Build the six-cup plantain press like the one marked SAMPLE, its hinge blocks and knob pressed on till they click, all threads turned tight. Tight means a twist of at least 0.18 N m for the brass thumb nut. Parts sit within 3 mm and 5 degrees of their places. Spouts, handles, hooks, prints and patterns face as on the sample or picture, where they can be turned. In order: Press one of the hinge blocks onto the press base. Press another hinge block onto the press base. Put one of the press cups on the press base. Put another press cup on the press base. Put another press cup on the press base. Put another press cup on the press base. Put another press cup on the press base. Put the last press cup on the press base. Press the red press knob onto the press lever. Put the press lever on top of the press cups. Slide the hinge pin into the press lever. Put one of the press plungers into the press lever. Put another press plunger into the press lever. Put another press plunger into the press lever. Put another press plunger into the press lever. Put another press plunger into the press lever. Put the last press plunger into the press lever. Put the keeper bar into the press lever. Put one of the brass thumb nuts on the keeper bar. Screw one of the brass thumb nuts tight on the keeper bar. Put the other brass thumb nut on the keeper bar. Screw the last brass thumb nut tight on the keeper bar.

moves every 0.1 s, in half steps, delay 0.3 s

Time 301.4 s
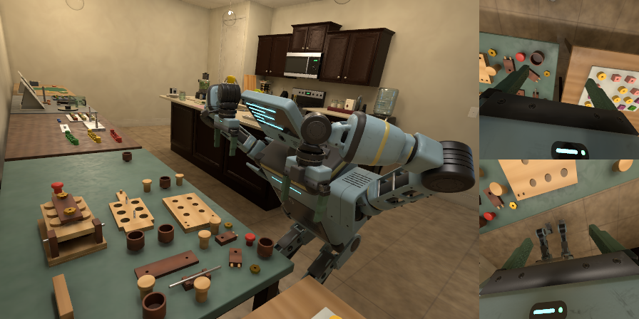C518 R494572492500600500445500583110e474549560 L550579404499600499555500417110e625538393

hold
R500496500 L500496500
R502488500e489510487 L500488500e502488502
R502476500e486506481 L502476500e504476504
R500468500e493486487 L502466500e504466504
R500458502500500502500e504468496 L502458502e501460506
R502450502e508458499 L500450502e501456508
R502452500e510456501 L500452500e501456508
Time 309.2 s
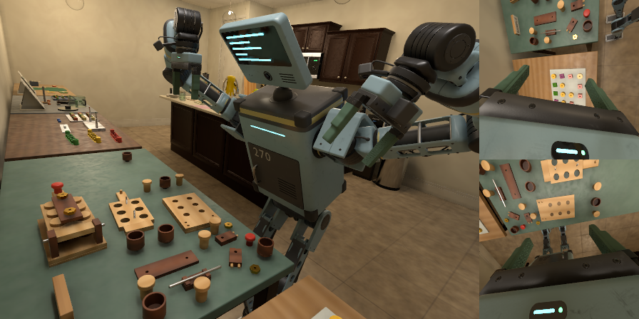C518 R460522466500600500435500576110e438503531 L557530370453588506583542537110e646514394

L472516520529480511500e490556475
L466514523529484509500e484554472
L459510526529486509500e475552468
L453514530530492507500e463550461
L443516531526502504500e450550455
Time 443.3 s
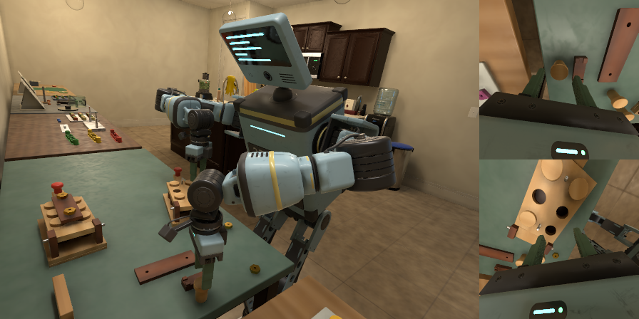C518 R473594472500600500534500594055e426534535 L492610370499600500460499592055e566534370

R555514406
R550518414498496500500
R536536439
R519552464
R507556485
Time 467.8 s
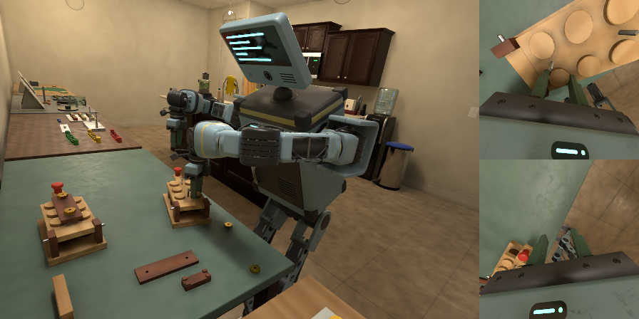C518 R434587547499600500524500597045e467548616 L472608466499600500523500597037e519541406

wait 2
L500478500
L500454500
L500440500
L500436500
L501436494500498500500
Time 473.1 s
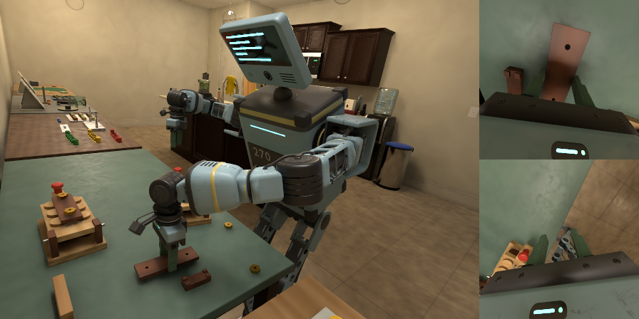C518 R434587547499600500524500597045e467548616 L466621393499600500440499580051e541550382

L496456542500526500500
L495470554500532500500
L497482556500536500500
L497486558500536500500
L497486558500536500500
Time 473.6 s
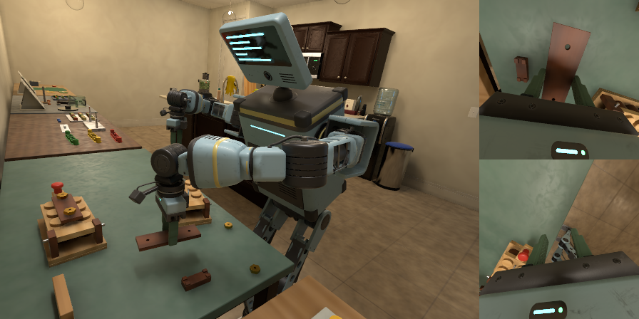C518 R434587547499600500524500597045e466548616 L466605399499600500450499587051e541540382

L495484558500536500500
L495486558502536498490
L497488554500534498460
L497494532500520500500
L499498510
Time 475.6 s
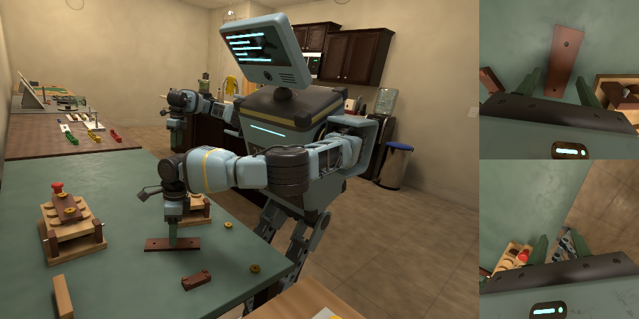C518 R434587548499600500524500597045e467548616 L464618416499600500480499598070e534548388

L500536500
L500532502
L500520502
L500508500
hold
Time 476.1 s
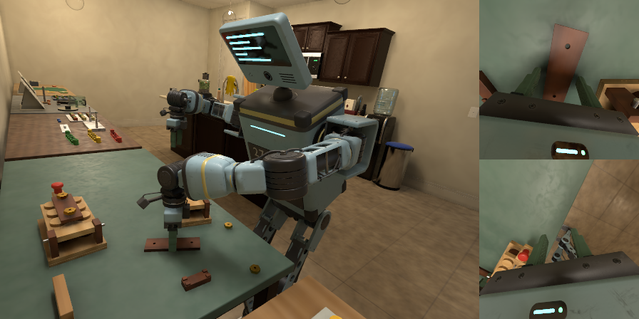C518 R434587547499600500524500597045e467548616 L464624416499600500480500598070e534551388

L500500500500500500460
L500500500500500500460
L500500500500500500460
L500500500500500500490
L500500500500500500490
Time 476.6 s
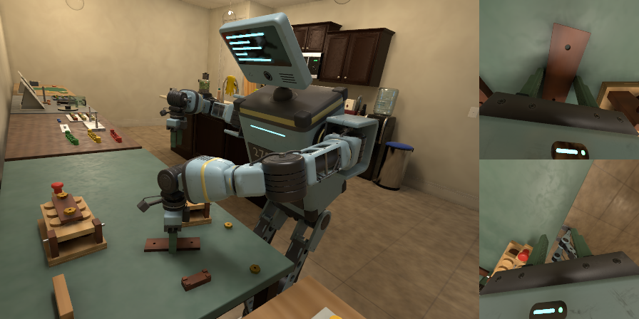C518 R434587547499600500524500597045e467548616 L464626416499600500480500598060e533552389

L500500500500500500490
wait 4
L500478500
L500454500
L500438500
L500432500
L500430500
L500432504500502498500
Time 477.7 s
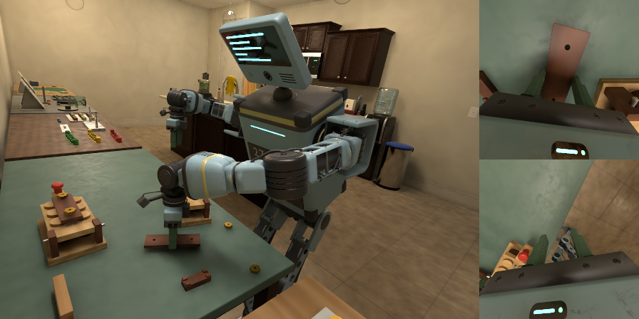C518 R434587547499600500524500597045e466548616 L464623416499600500480500598051e534550388

L499436514500510500500
L498444528500518500500
L498462542500528500500e484474517
L497478552500534500500
L497490556500536500500
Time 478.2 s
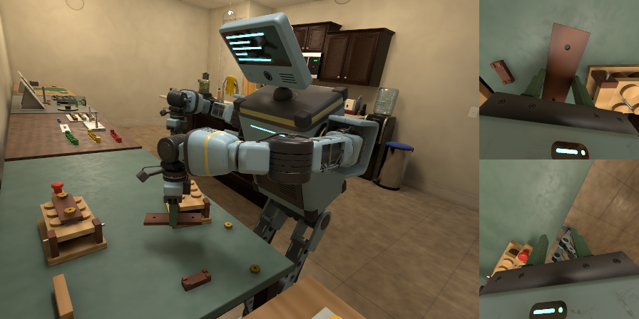C518 R434587547499600500524500597045e467548616 L464603417499600500483499599051e534540387

L497492556500536500500
L497494556500536500500
L495492556500536500500
L495492556500536500500
L497492554500536500500
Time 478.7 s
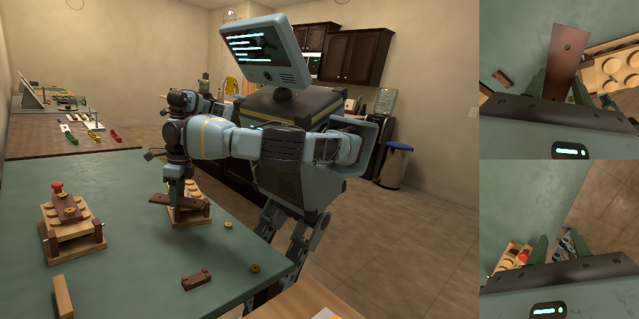C518 R434587547499600500524500597045e466549616 L463597431499600500514500599051e530536393

L497494554500536500500
L497494556502536500500
L497492556502536500500
L497492554500536500500
L495492554500536500500
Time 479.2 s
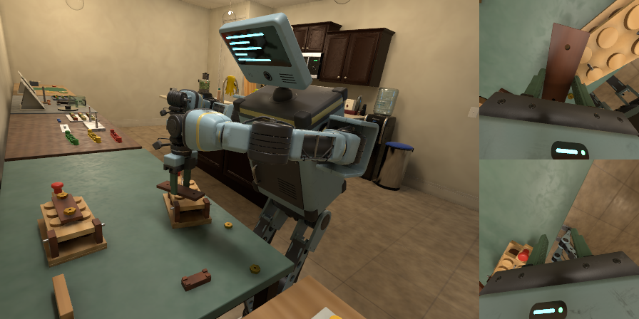C518 R434587547499600500524500597045e466549616 L462595446499600500547500588051e523536400

L495492556500536500500
L497492556500536500500
L497496556500536500500
L497506554500534500500
L498518548500530500500
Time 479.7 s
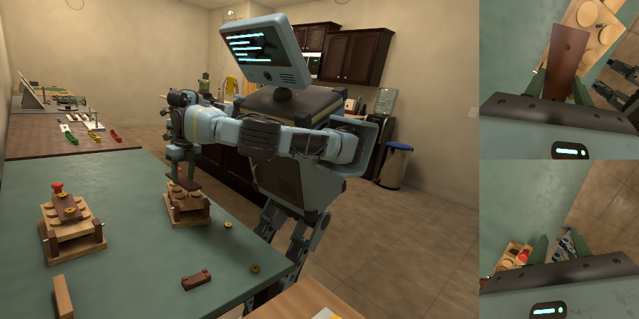C518 R434587547499600500524500597045e466549616 L460593462499600501575500567051e518536410

L499530530500520500500
L499534512500510500500
L500524502
L500508500
hold
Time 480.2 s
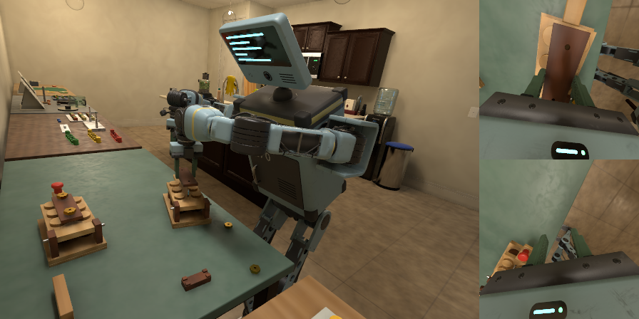C518 R434587548499600500524500597045e466549616 L460595474500600500590500543051e513538419

hold
L500502500
L500506500
L500508500
L500510500
L500510500
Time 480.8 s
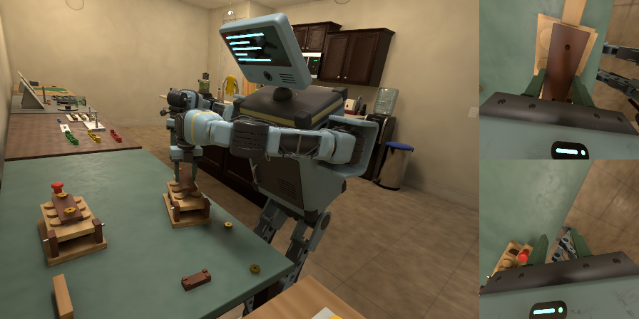C518 R434587548499600500524500597045e466549616 L460599475500600500591500541051e513540420

L500510500
L500506500
hold
L500500500
hold
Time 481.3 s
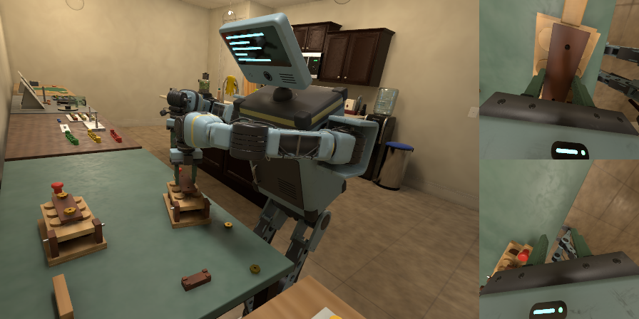C518 R434587547499600500524500597045e466549616 L460602475500600500591500541051e513541420

hold
L500508500
L500518500
L500518500
L500512500
hold
L500502500502500500511
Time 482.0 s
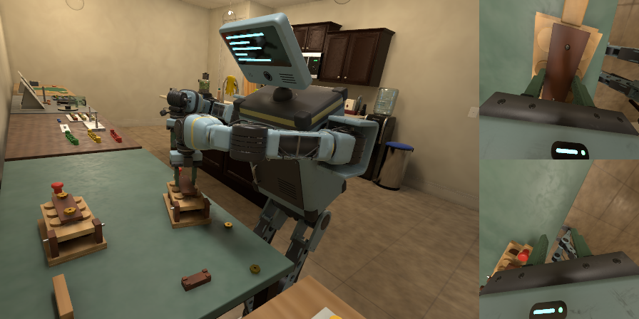C518 R434587547499600500524500597045e466549616 L460604475500600500591500541051e513542420

hold
L500500500500500500500
hold
hold
hold
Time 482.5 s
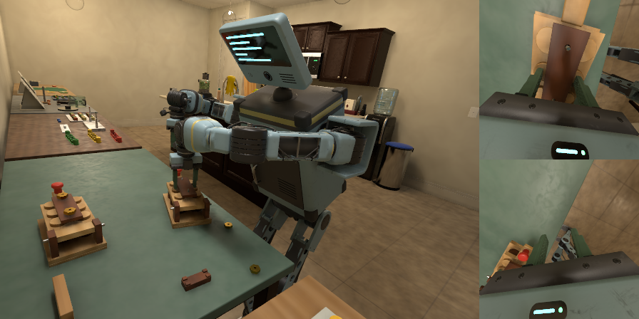C518 R434587547499600500524500597045e466549616 L460606475500600501591500541062e513544420

L500476500
L500452500
L500438498
L505434494500496500482
L518446478500484500500
L536466457500468500500
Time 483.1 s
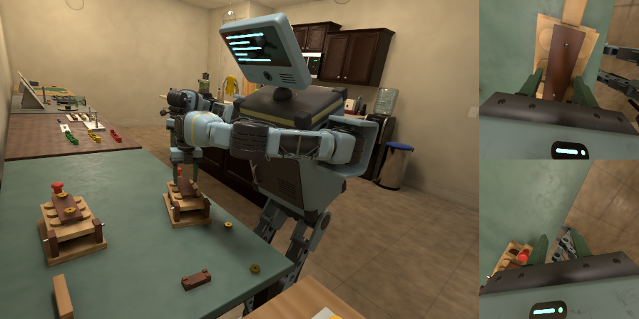C518 R434587547499600500524500597045e466549616 L460600475500600501591500541062e513541420

L552496434500454500500e539482425
L563518421500444500500
L568528418500440500500
L568530418500438498500
L568528418500438498500
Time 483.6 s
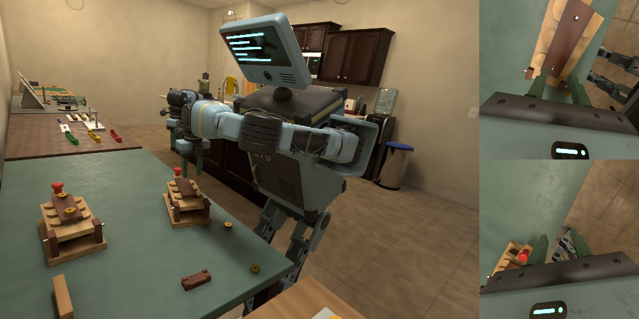C518 R434587548499600500524500597045e467548616 L469590464499600501576501565044e519533409

L568528416500440498500
L568528416500440500500
L568530418500440500500
L568528418500440498500e585506445
L568528418500440498500
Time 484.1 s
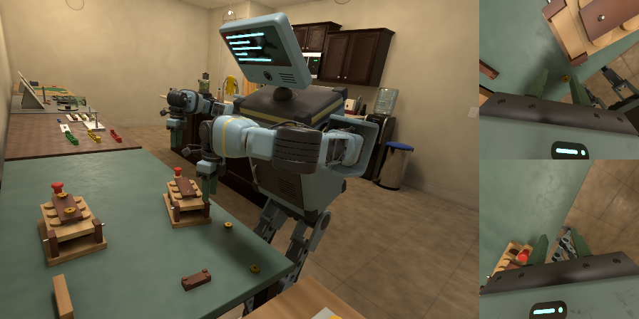C518 R434588548499600500524500597045e467548616 L488598441499600501528500596044e537535386

L566528418498440500500
L568530418500440498500
L568528418500440498500
L565528420500440500500e604512477
L563530423500444500500
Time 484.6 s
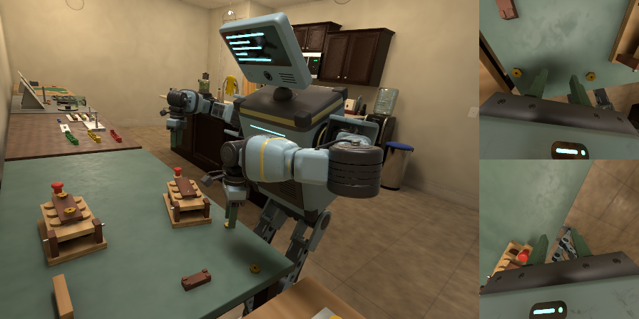C518 R434587547499600500524500597045e467548616 L507606419498600500471499596044e562538371

L557532429498450498500
L538536453498466498500
L518536478500484500500
L505524492500494500500
hold
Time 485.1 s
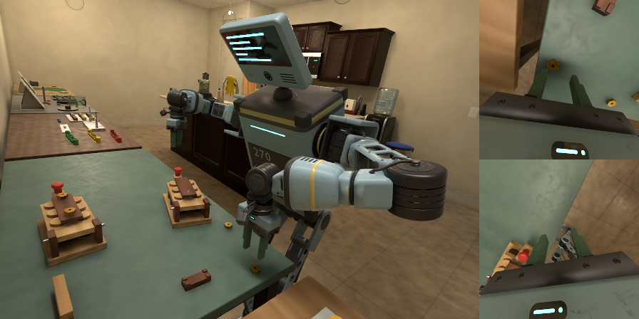C518 R434587547499600500524500597045e467548616 L524615398499600500427499568044e590543365

hold
hold
L500516500
L500532500500502500500
L500536500
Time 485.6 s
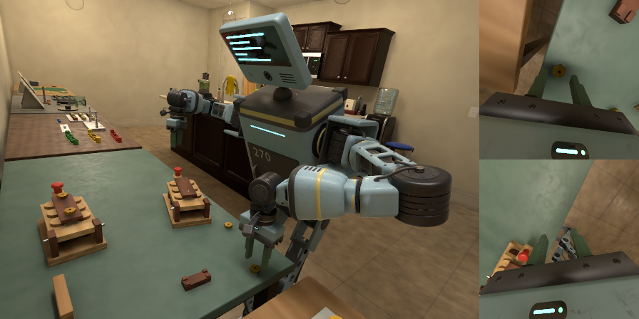C518 R434587548499600500524500597045e467548616 L525619396499600500424499565044e593545365

L500530500e494506499
L500518500
hold
L500500500
L500500500500500500460
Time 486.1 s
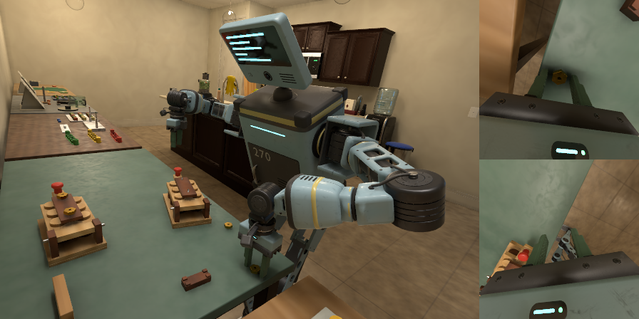C518 R434587547499600500524500597045e466548616 L525626396499600500424499565044e592548365

L500500500500500500460
L500500500500500500463
hold
hold
hold
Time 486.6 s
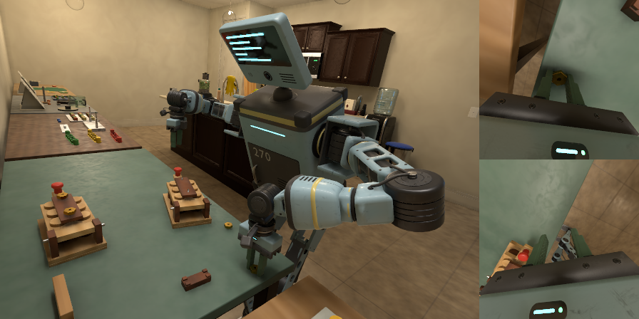C518 R434587547499600500524500597045e466548616 L525626396499600500424499565026e592548365

L498478500
L496456504
L486444517500496500500
L473444532500490500500
L453454552500482500500
L438466569500478500500e405480512
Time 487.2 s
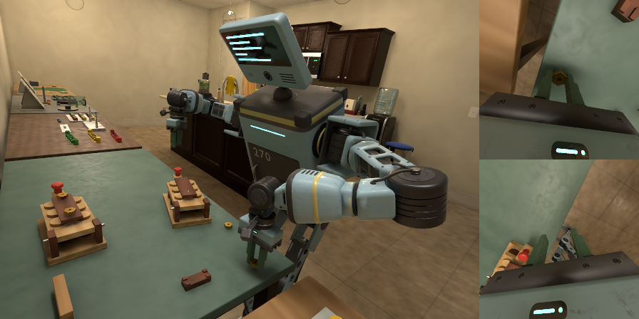C518 R434587547499600500524500597045e466548616 L525622397499600500424499565025e592546365

L433470574500476500500e396480519
L435470575500476500500e399484525
L435470575500476500500e403486531
L433470574500476500500e404484540
L433470574500476500500e410484544
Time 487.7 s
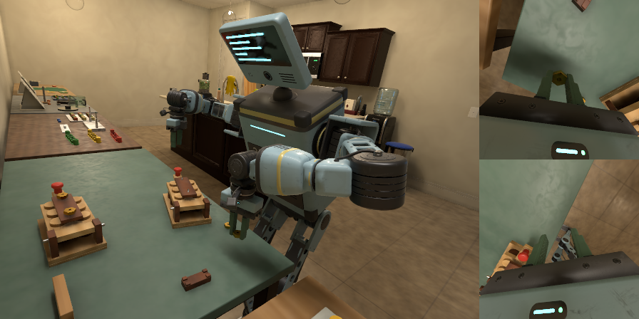C518 R433588547499600500524500597045e466548616 L510609413499600500413499550025e573541367

L433470576502476500500e413486550
L433470576502476502500e419484555
L435470575500476502500
L435470575500476500500
L433470574500476500500
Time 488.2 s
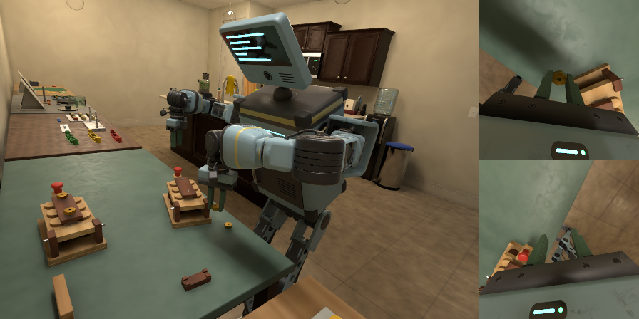C518 R434588547499600500524500597045e466548616 L493601432500600500405500531025e547537378

L433470574500476502500
L435474573500478502500
L446496559500482500500
L460520545502486500500
L480534522502492502500
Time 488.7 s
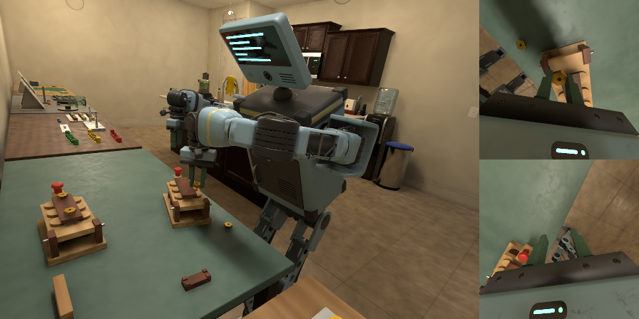C518 R434587547499600500524500597045e466548616 L472592455500600500400500506025e527533397

L493536505
L500524500
L500508500500500500500
hold
hold
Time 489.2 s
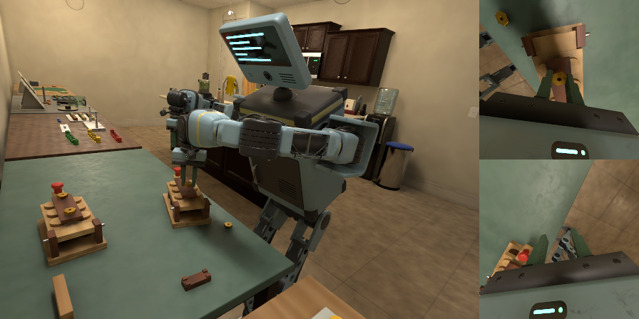C518 R434587547499600500524500597045e466548616 L465598463499600501400499497025e519536408

hold
L502504498
L500508500
L500510500
L500510500
L500512500
L500510500
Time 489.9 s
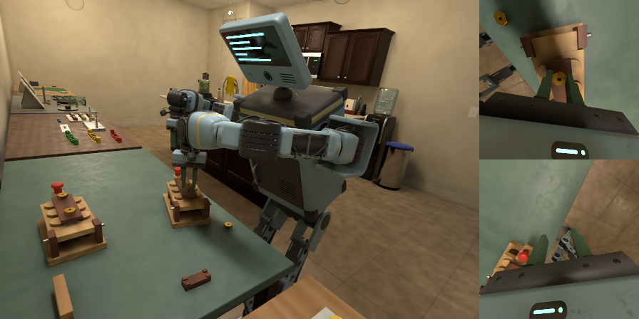C518 R434587547499600500524500597045e467548616 L465600463499600501400499497025e519537408

L500506500
hold
hold
L500502500500546500500
L500502500500592500500
L500502500500608500500
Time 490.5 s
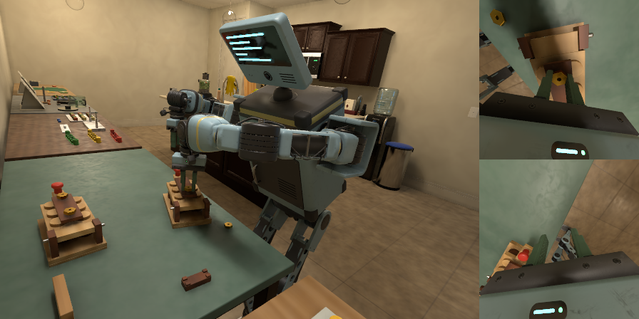C518 R434587547499600500524500597045e467548616 L465602463499600501400499497025e518538408

L500502500500610500500
L500502500500610500500
L500502500500610500500
L500502500500610500500
L500502500500610500500
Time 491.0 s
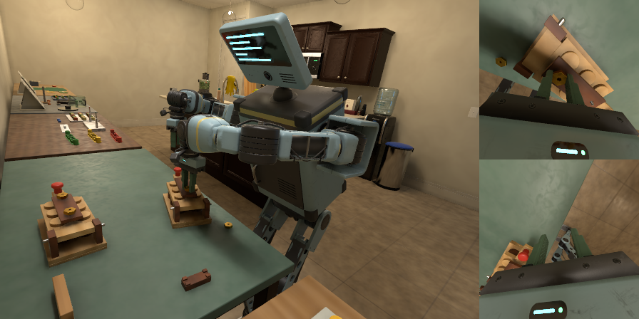C518 R434587547499600500524500597045e467548616 L465602463500600500425499566025e518540408

L500502500500610500500
L500502500500610500500
L500502500500610500500
L500502502500610500500
L500502502500610500500
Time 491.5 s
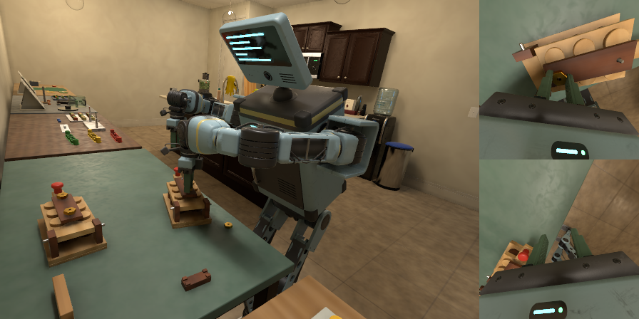C518 R434587547499600500524500597045e466548616 L465602462499600500518500598025e518541407

L500502502500610500500e500498500
L500502502500610500500
L500502502500606500500
L500502502500580500500
L500502502500552500500
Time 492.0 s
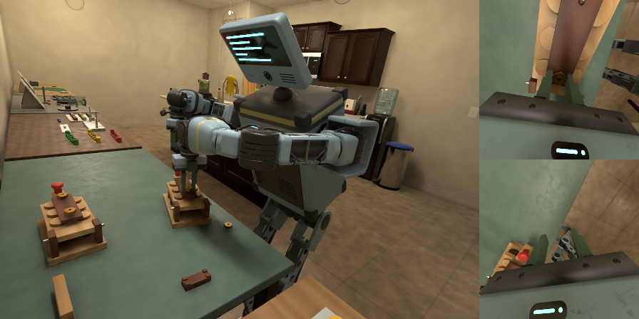C518 R434587547499600500524500597045e466549616 L465602462499600500594501535025e518542407

L500502502500540500500
L500502502500536500500
L500502502500536500500
L500502502500542500500
L500502502500566500500
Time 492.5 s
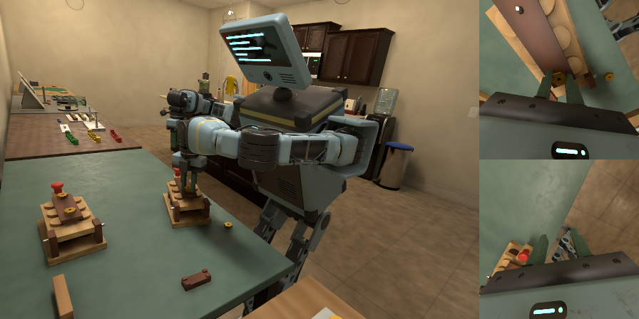C518 R434587547499600500524500597045e466549616 L465602462499600500595501468025e518543407

L500502502500594500500
L500502502500608500500
L500502502500610500500
L500502502500610500500
L500502500500610500500
